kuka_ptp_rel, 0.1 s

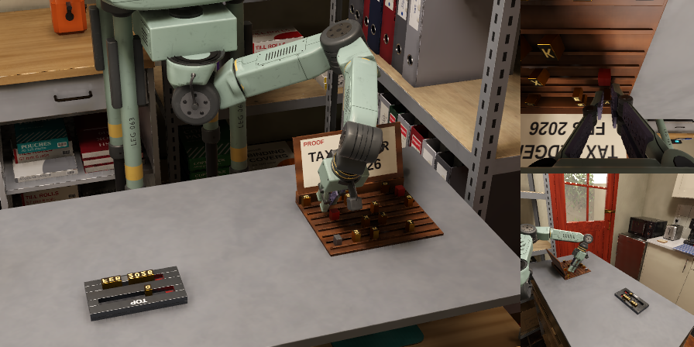R joints -69 113 96 98 55 112 -25, 580 181 43, -55 2 -84, -4 -100 0, 11. Torso joints 597. Base. Camera 1943 -467 998, -81 29 -51, 34 94 0

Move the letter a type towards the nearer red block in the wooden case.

PTP_REL {A1 0.02, A2 -0.15, A3 0.15, A4 0.08, A5 0.15, A6 -0.17, A7 -0.03}
GRIP(9.4)
